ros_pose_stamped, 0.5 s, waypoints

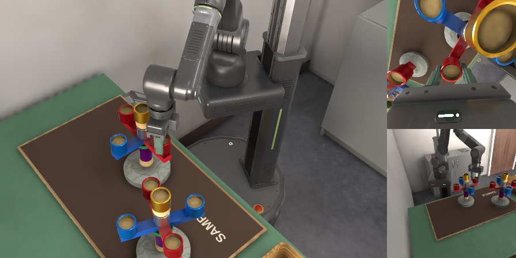R 369 369 220, 0 0 -100, -50 -87 0, 47. Base. Camera 516 1183 1147, -19 -66 -73, -97 26 2
pose: {position: {x: 0.3688, y: 0.3686, z: 0.2200}, orientation: {x: -0.966, y: 0.259, z: -0.001, w: 0.001}}
gripper: {position: 0.0470}
base: {forward: 0.0000, left: 0.0000, turn_left: 0.000}

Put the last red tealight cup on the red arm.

pose: {position: {x: 0.3688, y: 0.3686, z: 0.2100}, orientation: {x: -0.968, y: 0.252, z: -0.002, w: 0.001}}
gripper: {position: 0.0373}
base: {forward: -0.0005, left: 0.0003, turn_left: 0.000}
